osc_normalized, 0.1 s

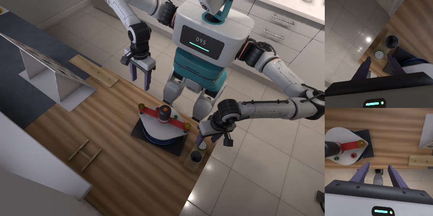R 410 -140 997, 0 0 -100, -15 -99 0, 70. L 448 240 912, 0 0 -100, 73 -68 0, 62. Base. Camera 841 196 1647, -49 -23 -84, -54 83 8

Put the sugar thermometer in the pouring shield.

[0.000, 0.000, 0.000, 0.000, 0.000, 0.000, -0.10, 0.000, 0.000, -0.050, 0.000, 0.000, 0.000, 0.03, 0.000, 0.000, 0.000]
